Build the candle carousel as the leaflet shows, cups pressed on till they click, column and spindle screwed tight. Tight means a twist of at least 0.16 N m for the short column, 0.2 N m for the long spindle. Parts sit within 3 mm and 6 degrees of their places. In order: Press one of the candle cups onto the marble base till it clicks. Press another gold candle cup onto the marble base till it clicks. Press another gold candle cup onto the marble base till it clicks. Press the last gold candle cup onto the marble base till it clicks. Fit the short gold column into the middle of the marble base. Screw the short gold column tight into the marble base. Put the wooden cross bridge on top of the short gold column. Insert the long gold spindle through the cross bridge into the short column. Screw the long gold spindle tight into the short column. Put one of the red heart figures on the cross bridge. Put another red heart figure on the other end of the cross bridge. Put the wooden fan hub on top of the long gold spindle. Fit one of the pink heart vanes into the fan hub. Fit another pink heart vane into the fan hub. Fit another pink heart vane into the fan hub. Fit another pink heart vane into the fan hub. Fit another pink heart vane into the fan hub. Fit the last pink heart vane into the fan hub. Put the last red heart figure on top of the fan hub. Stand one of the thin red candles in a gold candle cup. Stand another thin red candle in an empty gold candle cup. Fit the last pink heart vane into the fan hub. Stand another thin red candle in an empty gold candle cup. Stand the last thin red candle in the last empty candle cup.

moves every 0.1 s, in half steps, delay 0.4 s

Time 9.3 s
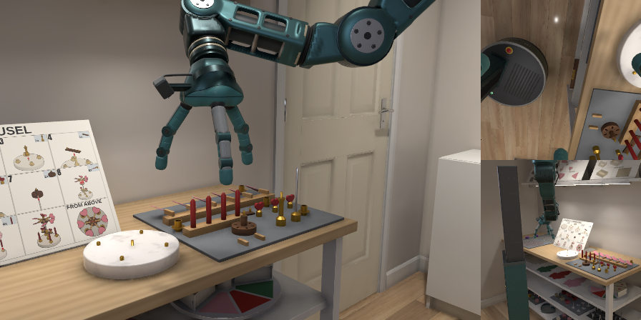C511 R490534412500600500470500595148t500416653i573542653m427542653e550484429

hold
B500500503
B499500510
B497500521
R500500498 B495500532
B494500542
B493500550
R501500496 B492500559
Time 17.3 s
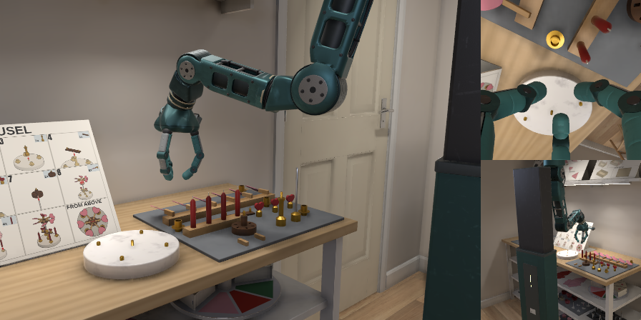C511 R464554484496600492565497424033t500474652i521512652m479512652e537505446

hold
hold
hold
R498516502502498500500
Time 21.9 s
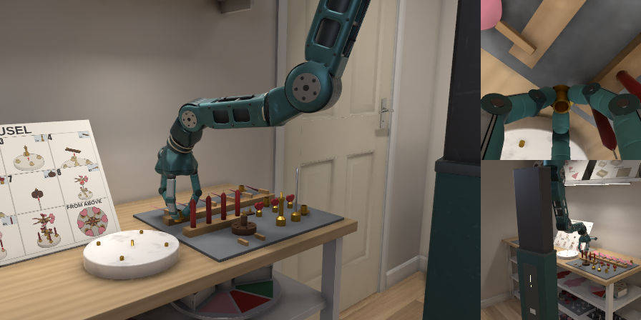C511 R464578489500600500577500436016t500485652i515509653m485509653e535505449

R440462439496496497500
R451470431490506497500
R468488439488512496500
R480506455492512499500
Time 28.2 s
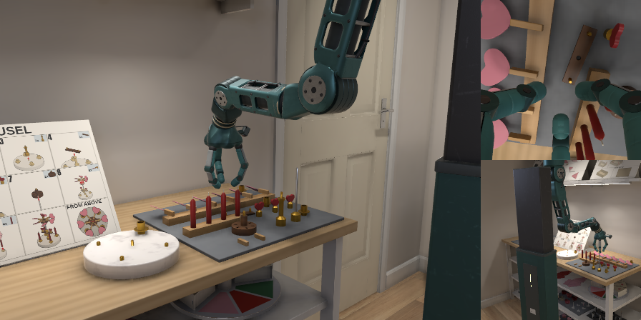C511 R493566519502600503531502405035t500474652i522513652m478513653e542506452

R562534547498520500500
R542532532500514500500
R520520515
R508508503
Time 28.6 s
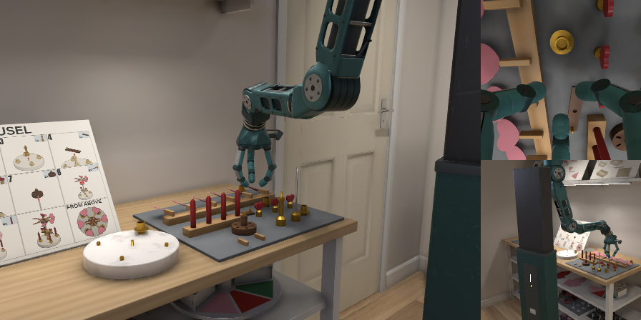C511 R513570534500600501509501400035t500474652i522513652m478513653e545505458

hold
hold
R498518500
R498536500
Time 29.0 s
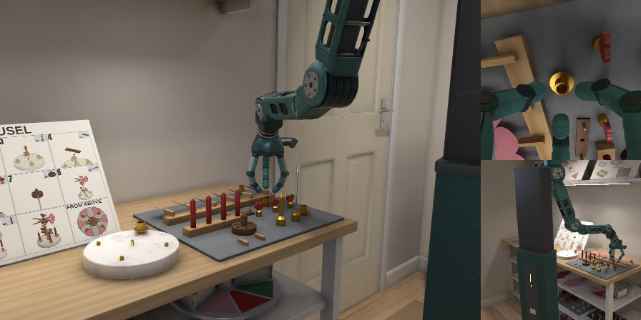C511 R520575540500600500500500400035t500474652i522513652m478513653e546503463

R500540498
R500532500
R500520500
hold
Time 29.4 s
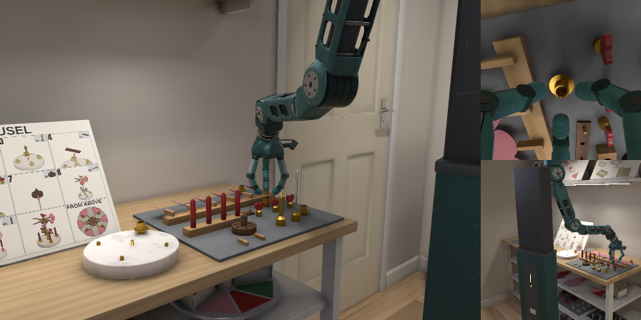C511 R521578540500600500501500400035t500474652i522513652m478513653e546503463

hold
hold
Rt500502500i498499500m503498500
Rt500504500i496498500m505497500
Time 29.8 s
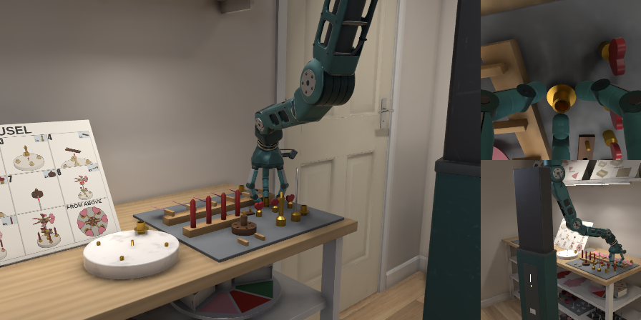C511 R520584540500600500501500400035t500474652i522513652m478513653e545502466

hold
Rt500504501i496498501m505497500
Rt500504500i496498500m505497499
Rt500505500i496498500m505497500
Rt500505500i495497500m504497500
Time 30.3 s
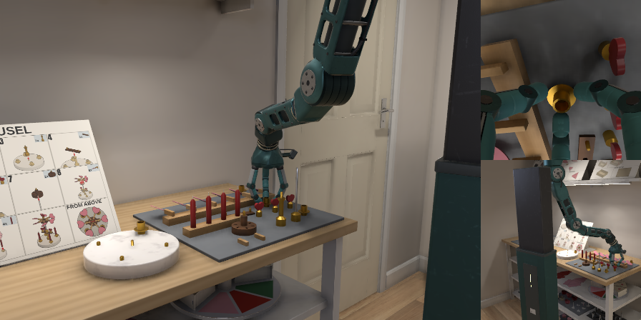C511 R520584540500600500501500400031t500476652i521512652m480511653e545502466

Rt500505500i496497500m500500501
Rt500505500i500500499m500500499
Rt500502499i495497498m505497498
Rt500505497i490494495m511494495
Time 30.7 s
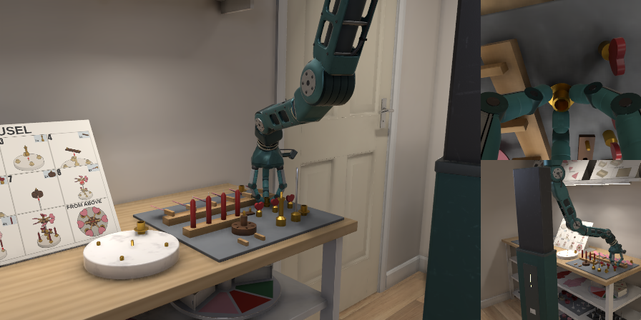C511 R520584540500600500501500400019t500482652i516509653m486508653e545502466

Rt500508495i486492493m515492493
R500500500t500507496i487493493m513493493
R500490500t500506497i488493494
R500478500m512493493
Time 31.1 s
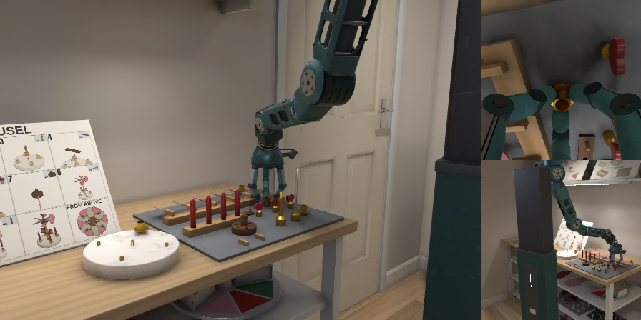C511 R520584540500600500501500400017t500485653i516509653m486508653e545502466

R500470500
R500470498
R500480500
R500492500
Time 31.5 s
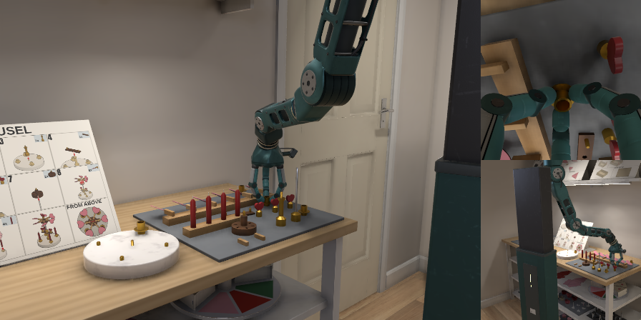C511 R520582540500600500500500400016t500486652i516509653m486508653e545503465

hold
hold
R482490485497500504500
R462476467495500509500
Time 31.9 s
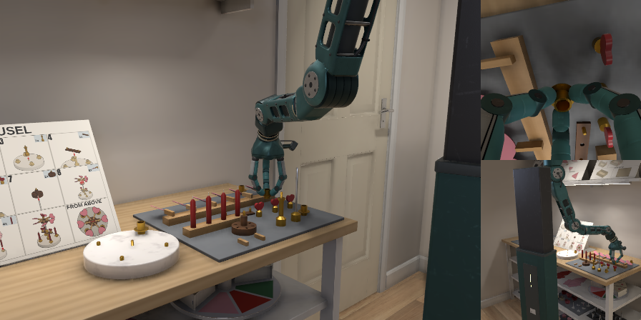C511 R521577540500600500501500400016t500486652i516509653m486508653e546503463

R442466448494498513500
R430458434494496517500t500507497i487492493m513493493
R421454425493496519500t500508496i486492492m514492492
R418452422493496521500t500509496i484491491m515491491
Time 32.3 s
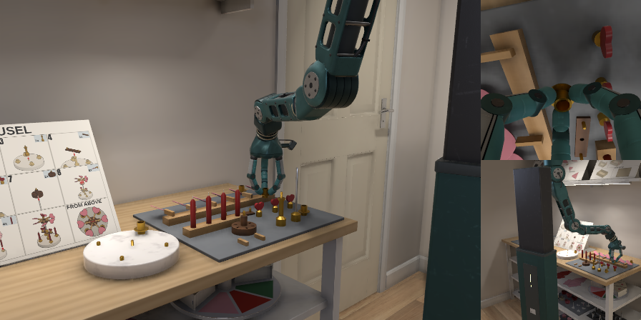C511 R518576538498600499500499400016t500486652i516509653m486508653e546504463

R418456418493494519500m516491491
R423458415496496518500
R425464409496500516500
R427470401494504513500
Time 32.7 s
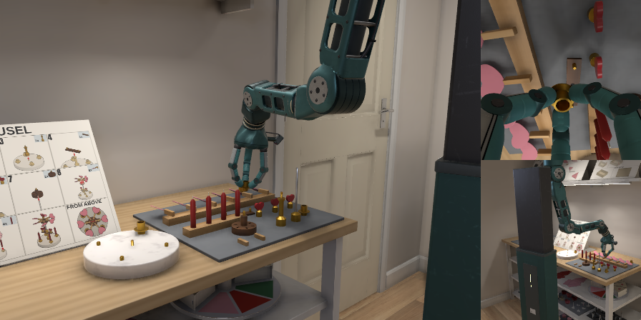C511 R503567524486599495503495400016t500486652i516509653m486508653e547506454

R431478398493508509500
R435484394494514503500
R440494393492522497500
R446502392491526491500
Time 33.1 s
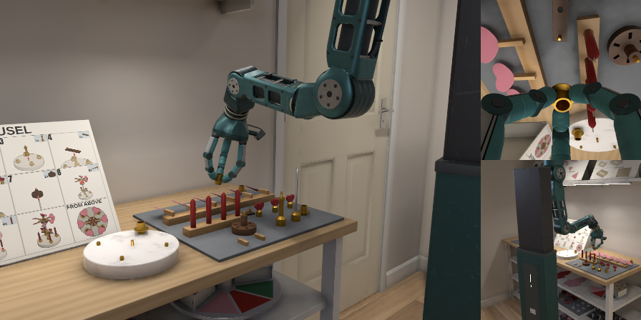C511 R487558505474596492505493400016t500486652i516509653m486508653e549507446

R450514392492532483500
R454524393491536477500
R459536402494538473500
R467542415494534471500
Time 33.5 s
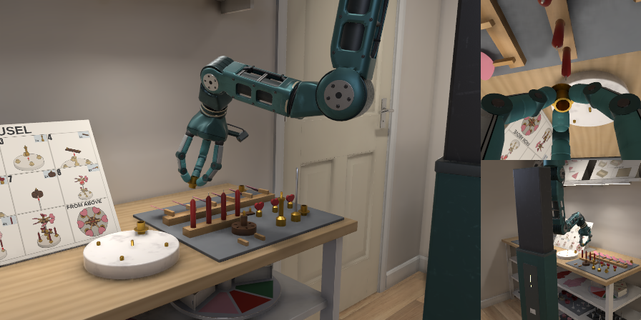C511 R474556482472596492493489401016t500486652i516509653m486508653e548508442

R479544435495526475500
R488540456496518481500
R497526479
R499508494
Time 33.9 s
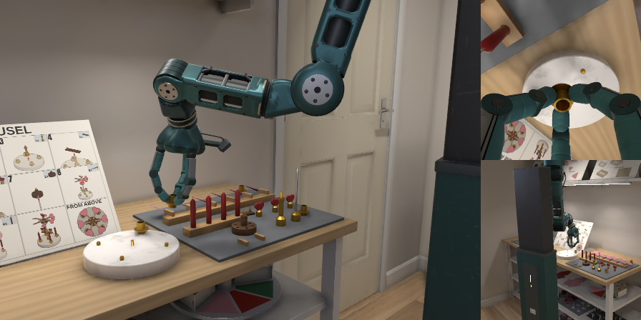C511 R465562461486599493466489407016t500486652i516509653m486508653e535505441

R502500500500500500500t500508496i486492492m514492492
Rt500506497i488493493m512493493
R500502500
R498518500
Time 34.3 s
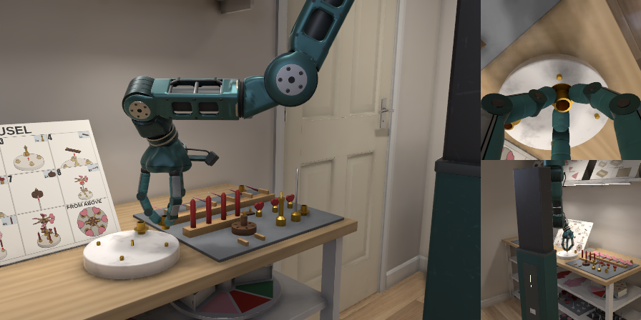C511 R463569453497600493455492411016t500486652i516509653m486508653e523501439

R500534500i488493494
R502536500
R502528500t500507497i486492493m513492493
R500520500t500508496i485491492m515491492
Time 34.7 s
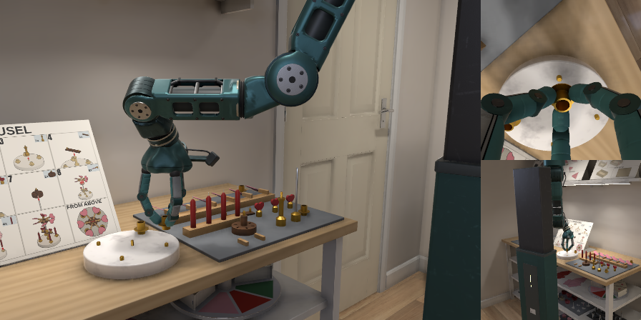C511 R464569453497600493455492411016t500486652i516509653m486508653e523501439

R500514500t500506497i488493494m512493493
hold
R500502500
hold
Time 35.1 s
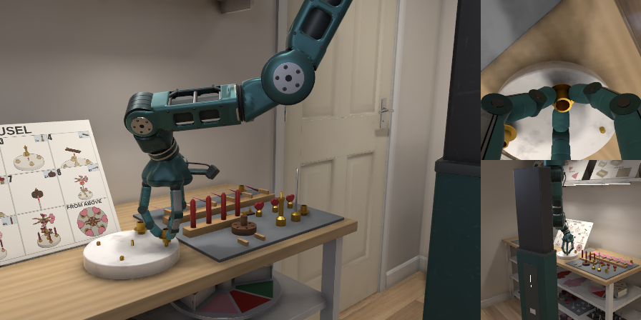C511 R464576453497600493455492411016t500486652i516509653m486508653e521500439

hold
R500506500
R500512500
R500514500500500498500
R500520500t500507497i486492493m513492493
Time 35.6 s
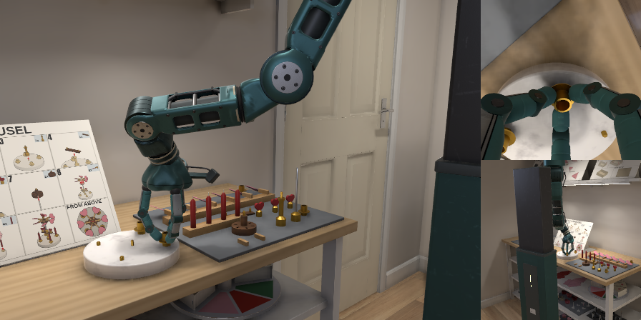C511 R464578453497600493455492411016t500486652i516509653m486508653e521500439

R500526500t500508496i485491492m515491492
R500530500t500509496i484490491m516491491
R502530500
hold
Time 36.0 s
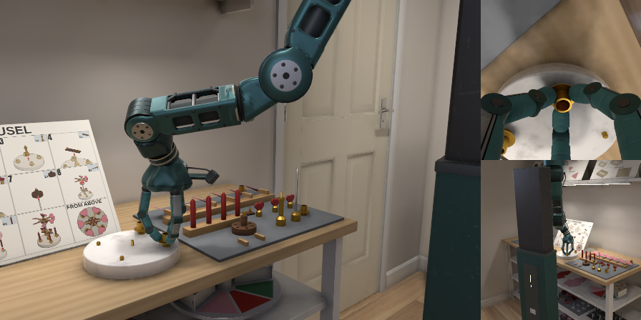C511 R463578453497600493455493411016t500485651i516509653m486508653e520500439

R502522500
R502514500
R502506500
R502498500
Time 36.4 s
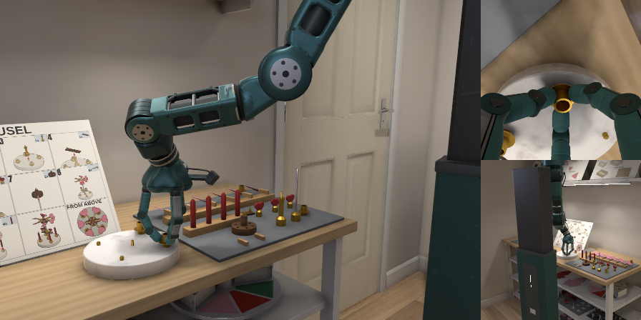C511 R463578453497600493455492411016t500486651i516509653m486508653e519499439

R502494500
R500492500500500500500t500508497i486492493m514492493
Rt500509496i485491492m515491492
Ri484491491m516491491
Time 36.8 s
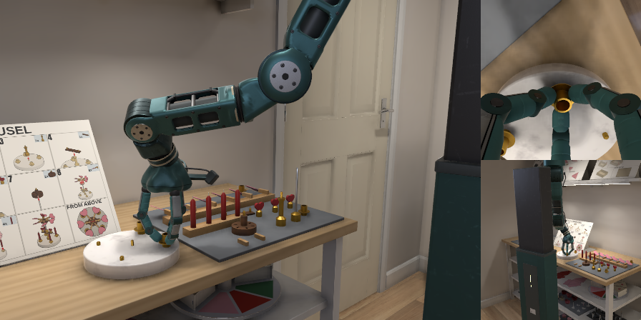C511 R463578453497600493455493411016t500485651i516509653m486508653e520500439

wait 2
Rt500508496i486492492m514492492
Rt500500498i494497495m505497495
R502492500t500492500i503502498m495503498
Rt500490501i506504499m492505499
Rt500490501i507504500m489506501
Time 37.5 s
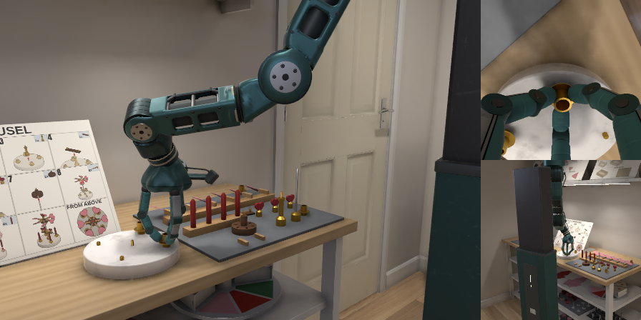C511 R463578453497600493454493411015t500485652i515509654m486508653e520500439

Rt500495501m494503502
R500502500t500499500
hold
hold
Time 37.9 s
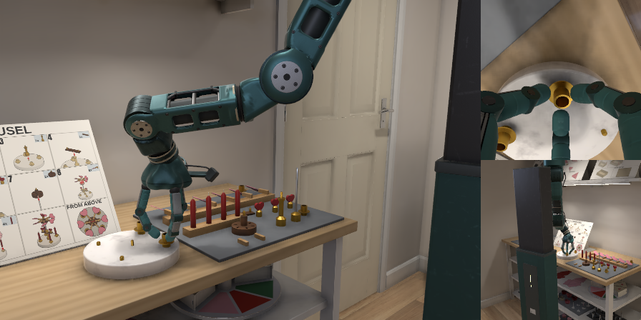C511 R463577453497600493455493411027t500477652i519511652m482511652e520500439

Rm500500499
R502488500i499500500
R502468502
R514450514502498498500
R538440531503496492500
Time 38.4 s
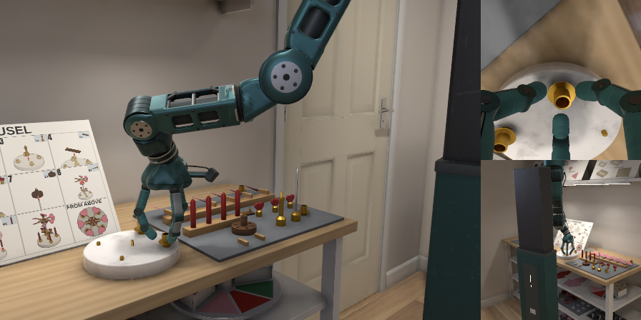C511 R463577453497600493455493411035t500475652i522513652m478513653e520500439

R564438551506496489500
R580444565506496487500
R591452575506496485500
R595460575508496485500
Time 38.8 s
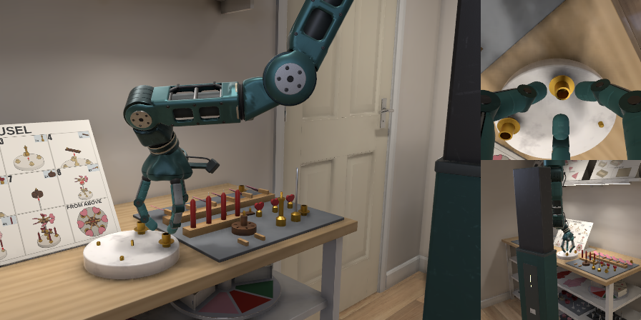C511 R464573453497600493455493411034t500475652i522513652m478513652e523501439

R595464575508498483500
R597466578508500483500
R597466578508504483500
R599468576508506483500
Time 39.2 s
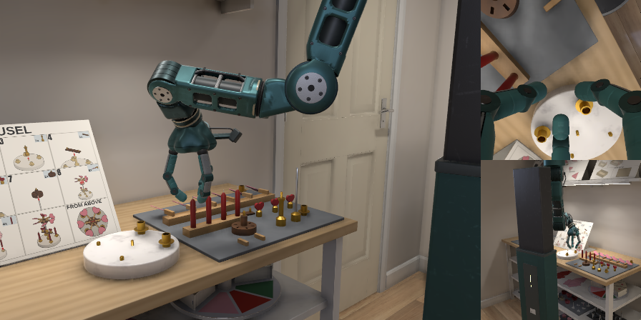C511 R477560465505600497457499410034t500475652i522513652m478513652e534505441

R599472576508506483500
R599474578510508485500
R600480578510510485500
R601486576508512487500
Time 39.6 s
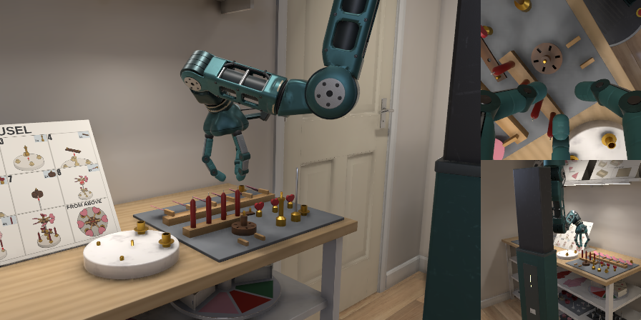C511 R497553481515599502458508410034t500475652i522513652m478513652e544507442

R599500576507516493500
R597518574508520499500
R586544566505526509500
R568572551501532520500
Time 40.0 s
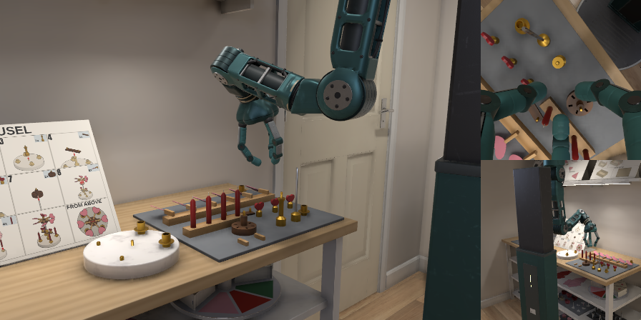C511 R521546499527596507454519413034t500475652i522513652m478513652e550508443

R543590538500538528500
R521600525502540533500
R506592515502538529500
R497574508501532522500
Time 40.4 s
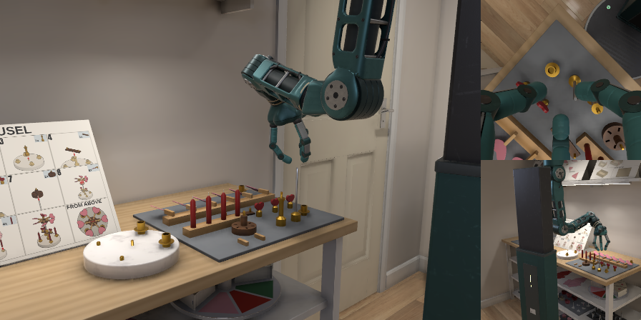C511 R540550514527596505441521422034t500475652i522513652m478513652e552508444

R496546503502522514500
R498520502501510508500
hold
R500500500500500500500
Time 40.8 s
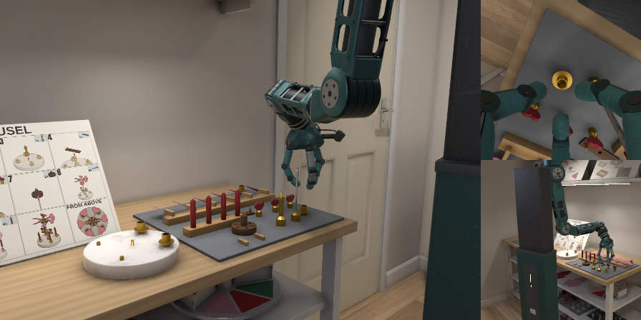C511 R545569520507600500419506441034t500475652i522513652m478513652e552507449

hold
hold
R498518500
R498536500
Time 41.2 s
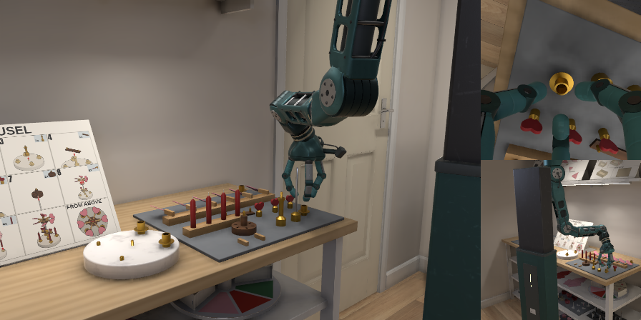C511 R545575521500600500414500449034t500475652i522513652m478513652e552507451

R498542500
R500536500
R500520500
hold
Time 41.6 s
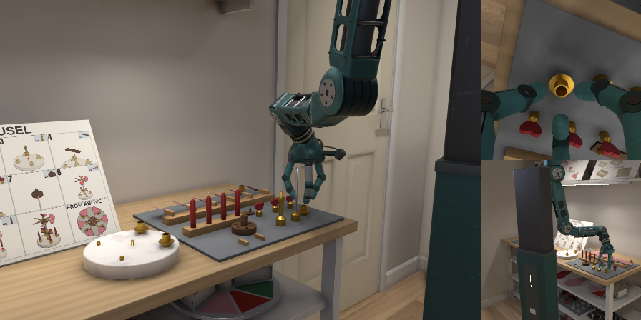C511 R545578521500600500414500449034t500475652i522513652m478513652e552507451

hold
hold
Rt500505500i497498500m504498500
hold
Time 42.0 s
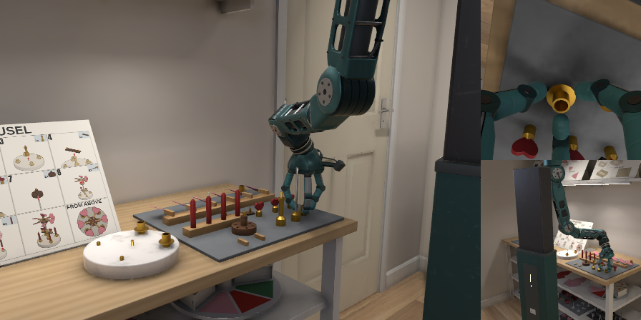C511 R544584521500600500414500449034t500475652i522513652m478513652e551506453

Rt500505500i496498500
Rt500505500i496498500m504498500
Rt500505500i496498500m504498500
Rt500505500i496498500m504498500
Rt500505500i496498500m504498500
Rt500501500i496498500m504498500
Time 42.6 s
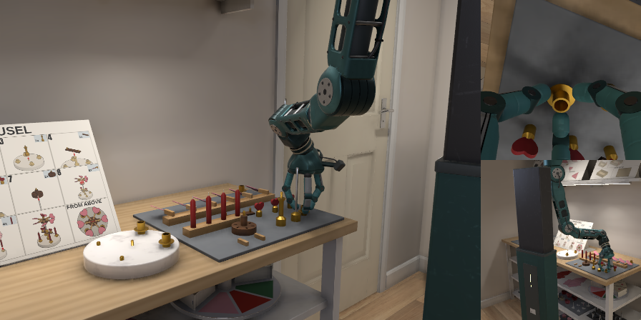C511 R544584521500600500414500449027t500479652i519511652m481511652e551506453

Rt500502499i497499499m502499499
R500502500t500506497i492496496m507496496
Rt500510495i487493493m512493493
Rt500511495i486492492m514492492
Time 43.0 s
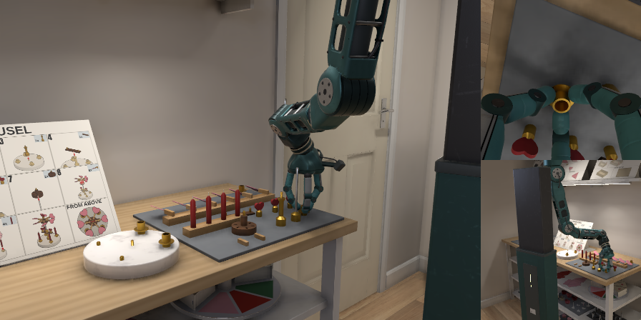C511 R544584521500600500414500449018t500485653i516509652m485509652e551506453

R500494500
R500484500
R500474500
R500468500
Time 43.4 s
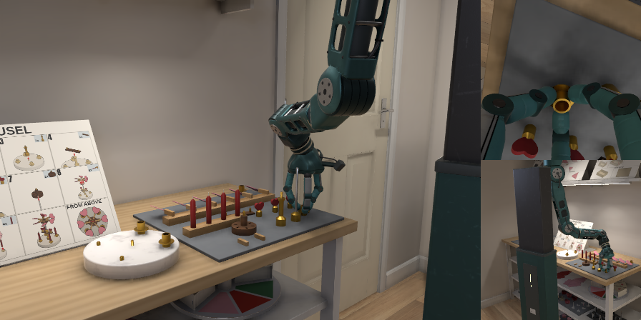C511 R544584521500600500414500449016t500486652i515509653m485509653e551506453

R500474500
R500486500
hold
hold
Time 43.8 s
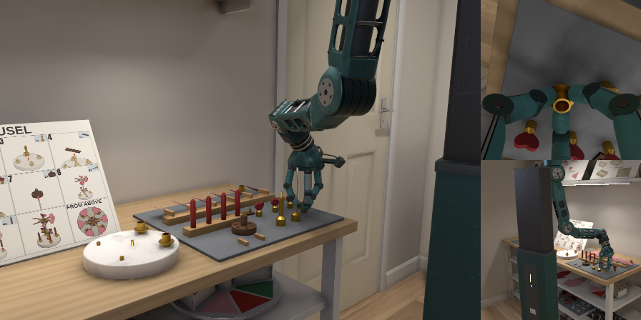C511 R544581521500600500414500449016t500486652i515509653m485509653e551507452

hold
R495494507498484498500
R490488513499464496500
R485482518499448492500
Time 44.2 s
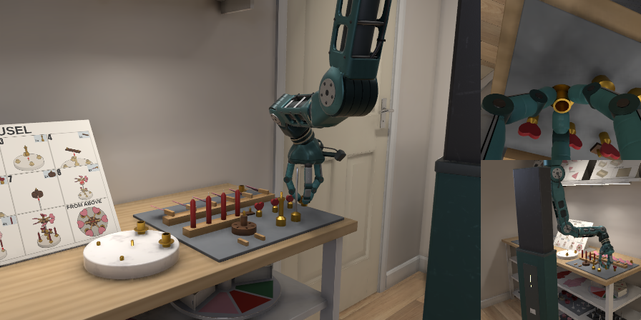C511 R545577521500600500414500449016t500486652i515509653m485509653e552507451

R483476522500440488500
R477470523500434486500
R465466520502432486500
R444460509504434486500
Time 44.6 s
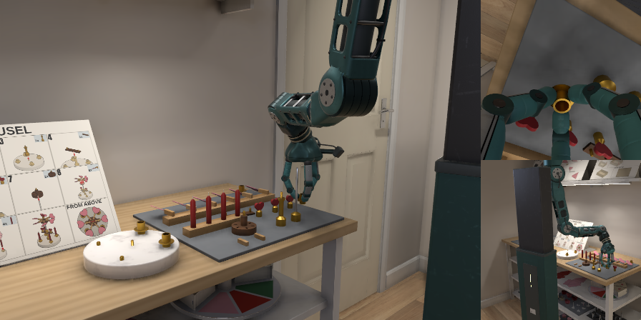C511 R543576522502600499424501436016t500486652i515509653m485509653e552507451

R426456496507436491500
R410456478511442495500
R407460459510450499500
R405466443510458503500
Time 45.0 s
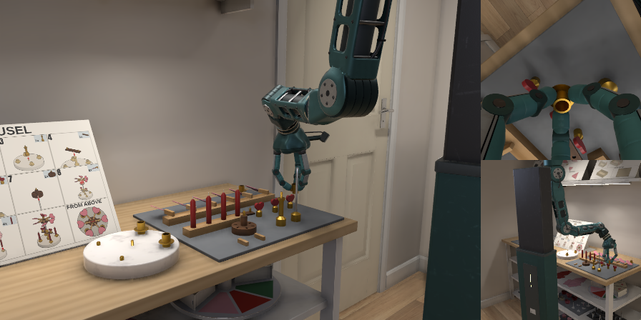C511 R537569527513599503462508408016t500486652i515509653m485509653e551507450

R408472433509464507500
R411480425507468509500
R412484422503468508500
R414490416499468508500
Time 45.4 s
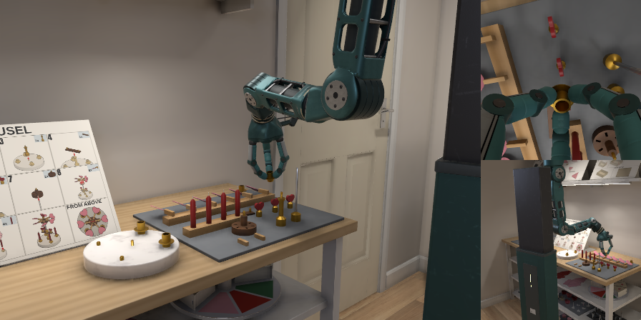C511 R519560521513598516502515401016t500486652i515509653m485509653e552508444

R417494414497470508500
R421500411493470505500
R421504409492468503500
R423506409490466501500
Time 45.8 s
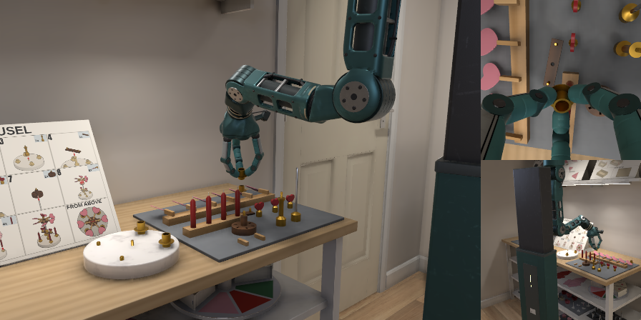C511 R500556506503597522525521406016t500486652i515509653m485509653e556508438

R423508409490466499500
R424510407490464497500
R426512407490464497500
R428512408489462494500
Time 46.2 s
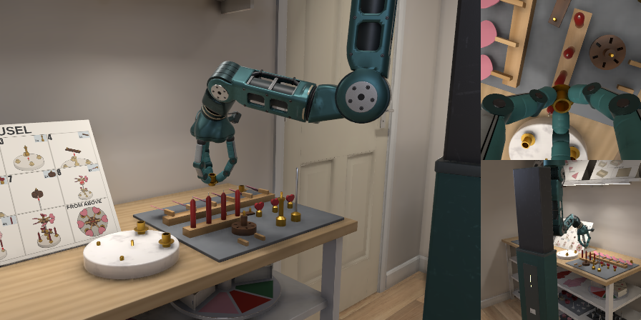C511 R483556487496598519546519413016t500486652i515509653m485509653e556508438

R430514408489460492500
R430516408489458490500
R431520410489458490500
R437526417489458490500
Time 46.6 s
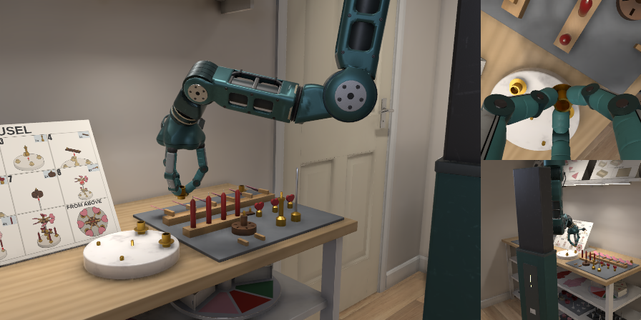C511 R469557469495599513566513426012t500488652i514508652m487508651e549508439

R444532424491462493500
R457534442493470495500
R471532460494478497500
R487520480496488497500
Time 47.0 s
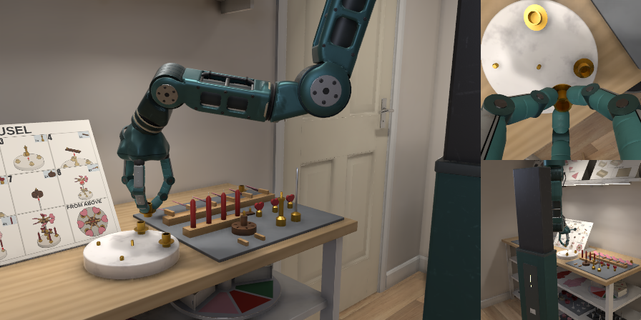C511 R453562447500600505587502451012t500488652i514508652m487508651e536506437

hold
hold
R502500502498502502500
hold
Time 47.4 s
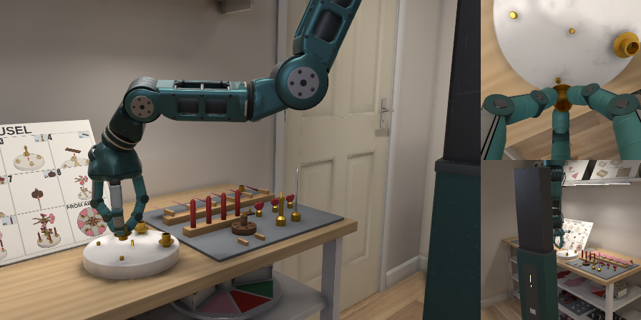C511 R445569436504600501595496470012t500488652i514508652m487508651e526502435

R500504500
R498518500500500502500
R498534500499500504500
R500536500
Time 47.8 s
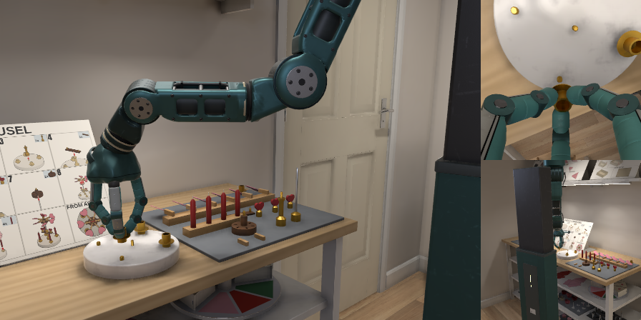C511 R445569436504600500595496470012t500488652i514508652m487508651e525502435

R500528500
R500520500t500509495m511494494
R500514500
R500508500
